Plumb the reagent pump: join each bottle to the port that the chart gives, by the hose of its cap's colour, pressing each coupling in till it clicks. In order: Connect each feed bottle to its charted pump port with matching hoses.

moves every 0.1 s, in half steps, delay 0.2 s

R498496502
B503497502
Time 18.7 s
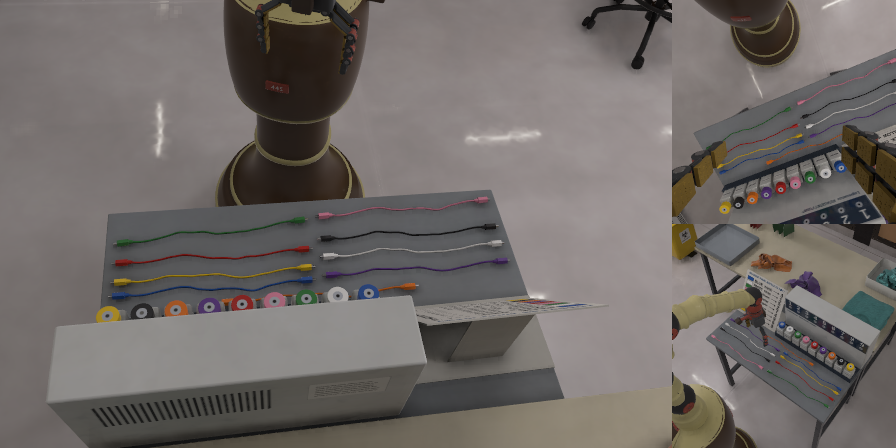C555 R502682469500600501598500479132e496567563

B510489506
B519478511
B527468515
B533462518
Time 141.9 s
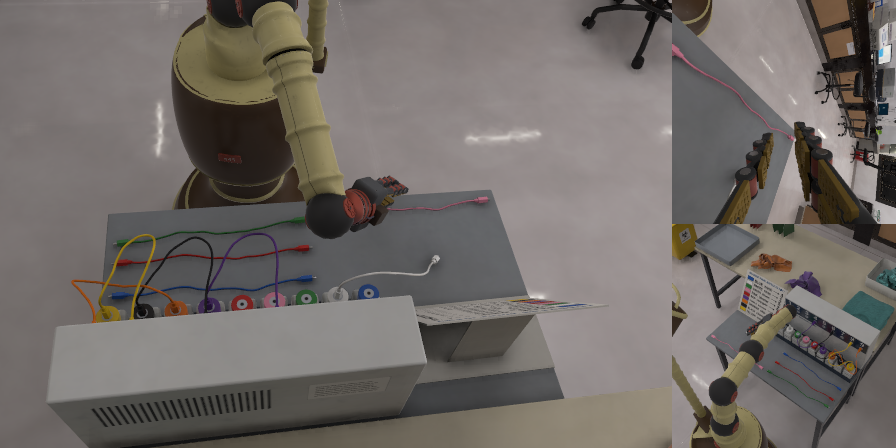C555 R553749447542564564535423554027e488670495

R536510503455436508500
R536514503455436508500
R538512502455436508500
R536512501455436510500
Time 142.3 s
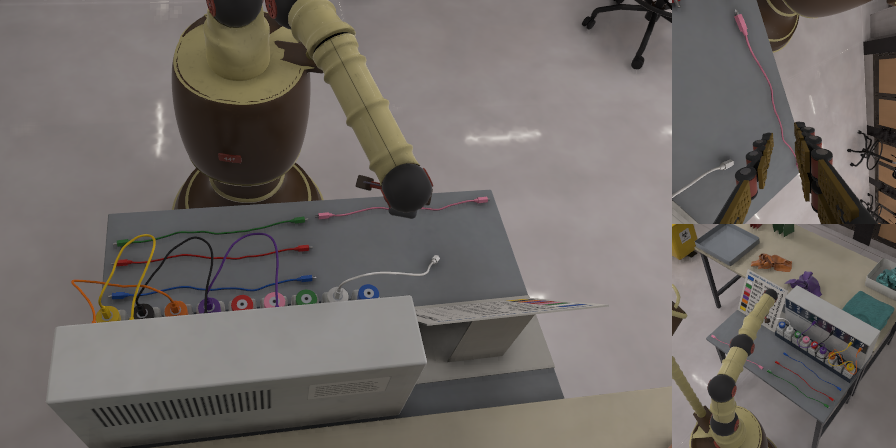C555 R561753447509585551504448586027e500669500

R538514500455436512500
R540516500455436512500
R542518498454438514500
R544520498454438514500
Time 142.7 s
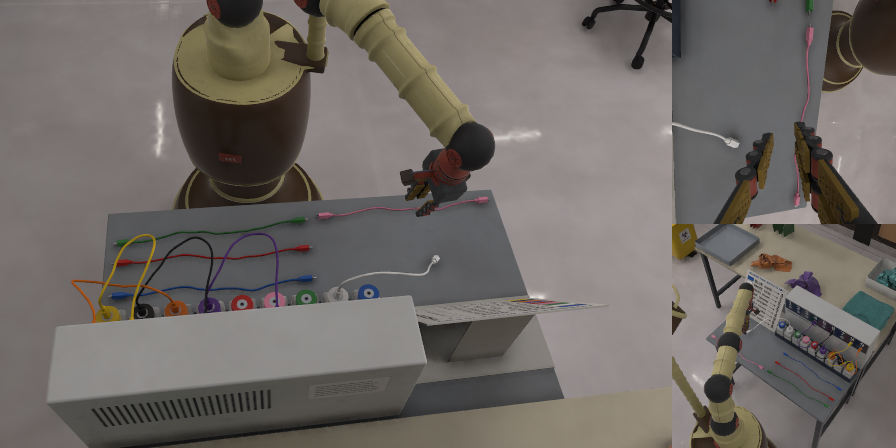C555 R571757447482597514458480588027e510668511

R549526497456438516500
R553534495458442516500
R555546491462450514500
R544554486475470508500
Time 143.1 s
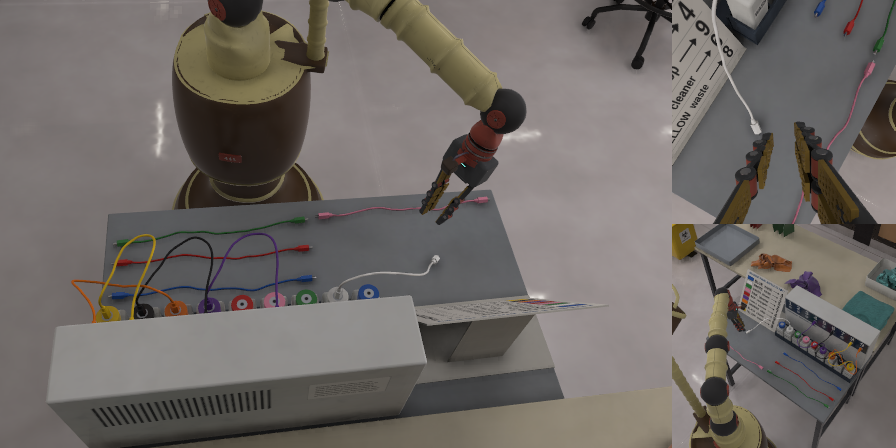C555 R581763445473593473423497564027e516670522

R524556484
R507536489
hold
hold
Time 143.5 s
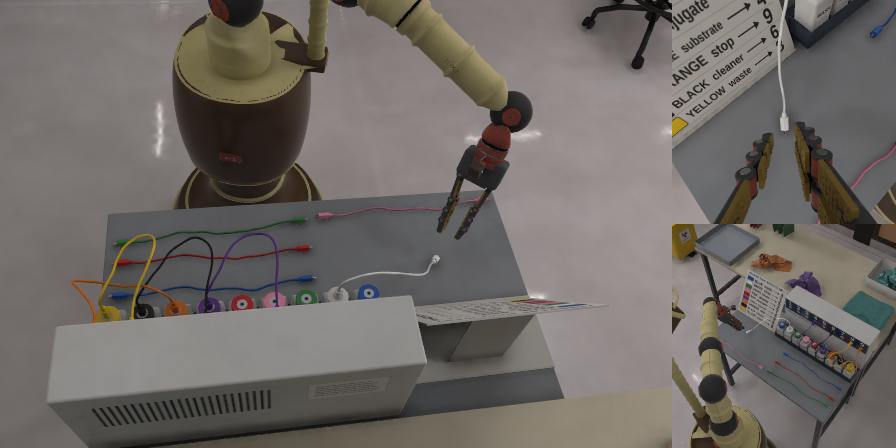C555 R588773442474588460415499553027e522677523

R496496504
hold
hold
hold
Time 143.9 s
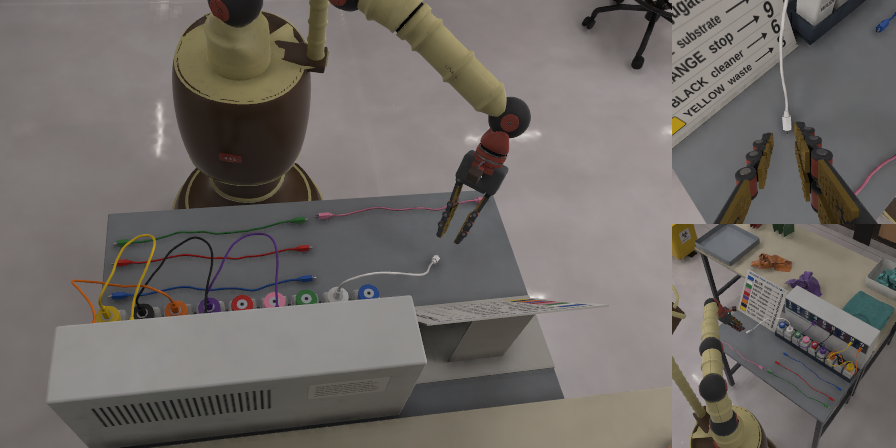C555 R588774442475588460415500553027e521676523

hold
R498498502
R498498502
hold
hold
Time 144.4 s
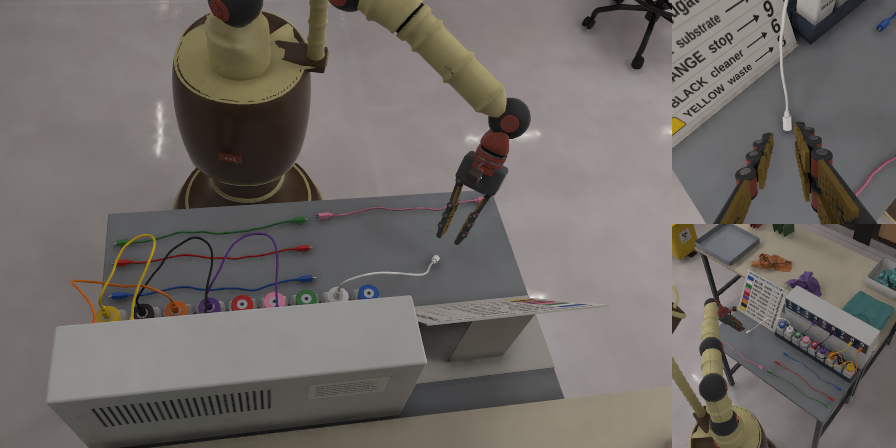C555 R588774442475588460415500553027e521677523

R483516484498500502500
R471536467493500505500
R467546465
R475540471496498502500
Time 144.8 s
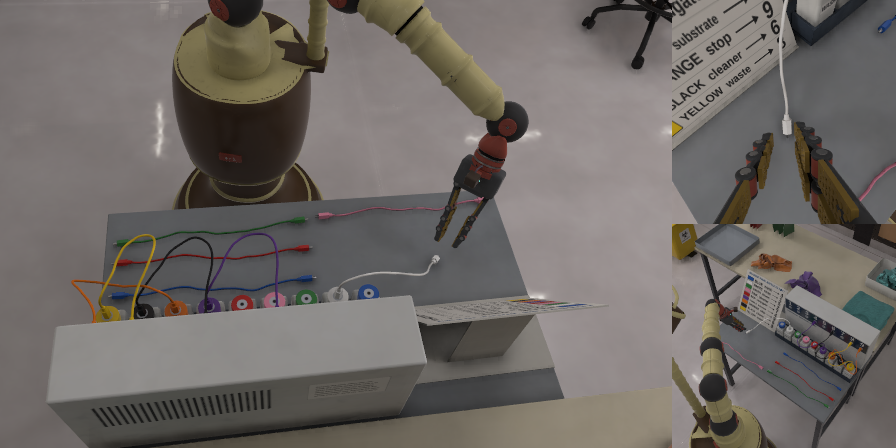C555 R585778438473587458415499553027e522679521

R482530480
R487522489
R495508493
Re507520495
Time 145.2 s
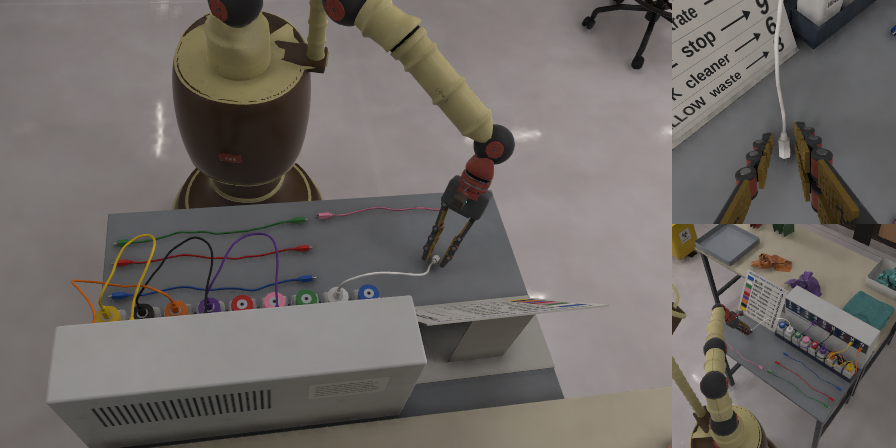C555 R581786433472586457415499553027e521682518

hold
R498496504500500500473
hold
hold
hold
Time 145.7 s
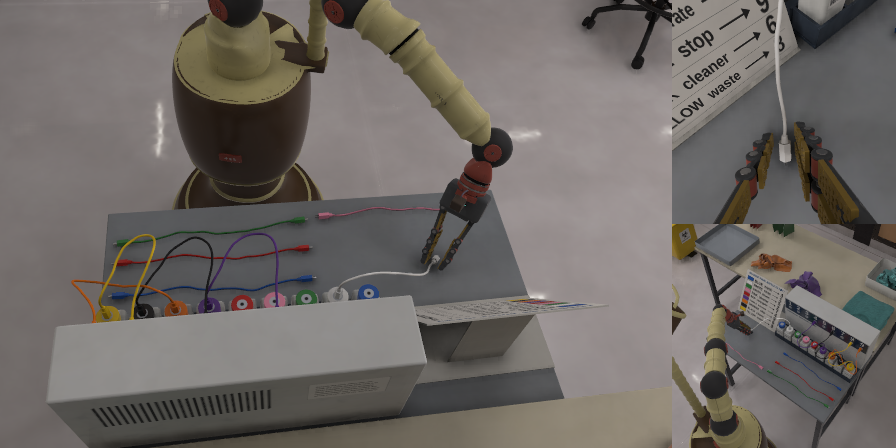C555 R581787433472586457415499553027e521683518

hold
hold
hold
hold
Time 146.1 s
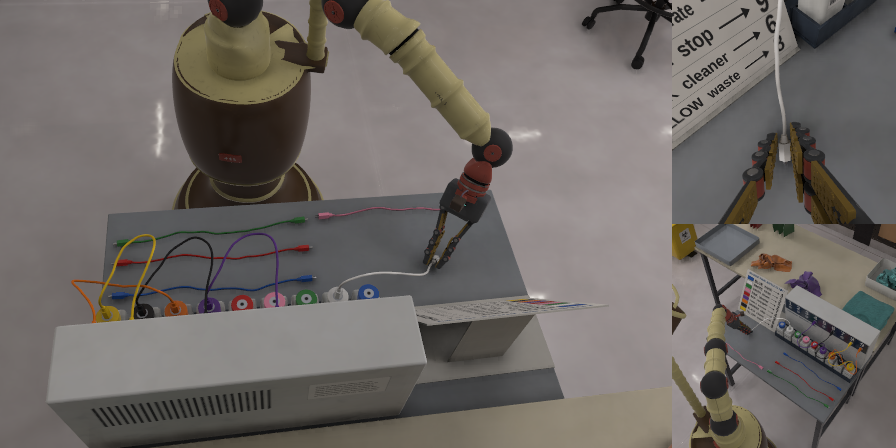C555 R581787433472586457415499553013e521683518

hold
hold
hold
hold
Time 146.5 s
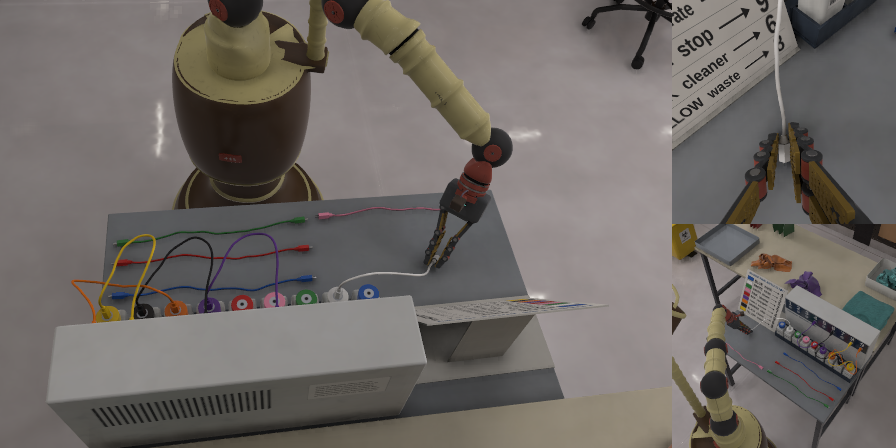C555 R581787433472586457415499553012e521683518

hold
hold
R498494504
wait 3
R501464508e504496504
